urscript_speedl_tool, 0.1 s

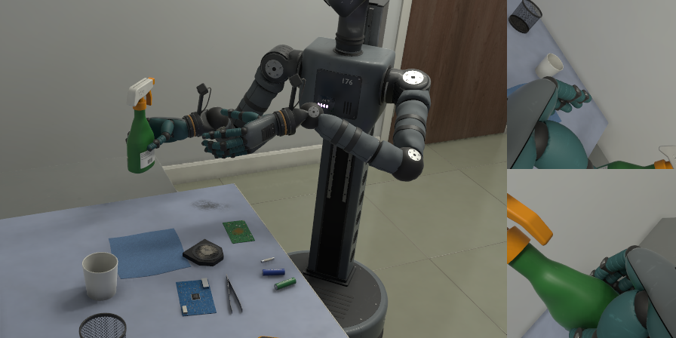R -234 810 1564, -48 19 -86, -87 0 49, 44, tips 15 13 124, 20 72 125, 4 73 125, -13 73 122, -28 87 110. L -42 701 1464, -94 10 32, 30 -15 94, 96, tips 15 12 123, 21 -104 125, 4 -106 125, -13 -107 121, -28 -105 102. Camera 1078, 3 48 87, 100 -6 0

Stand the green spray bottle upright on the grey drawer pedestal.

speedl(in_tool([-0.011, 0.235, -0.028, -0.21, 0.01, 0.05]), a=5) # right
rq_move(178) # right
set_thumb([0.000, 0.000, 0.000]) # right
set_index([0.000, 0.000, 0.000]) # right
set_middle([0.000, 0.000, 0.000]) # right
set_ring([0.000, 0.000, 0.000]) # right
set_little([0.000, 0.000, 0.000]) # right
speedl(in_tool([0.000, 0.000, 0.000, 0.00, 0.00, 0.00]), a=5) # left
rq_move(0) # left
set_thumb([0.000, 0.000, 0.000]) # left
set_index([0.000, 0.000, 0.000]) # left
set_middle([0.000, 0.000, 0.000]) # left
set_ring([0.000, 0.000, 0.000]) # left
set_little([0.000, 0.000, 0.000]) # left
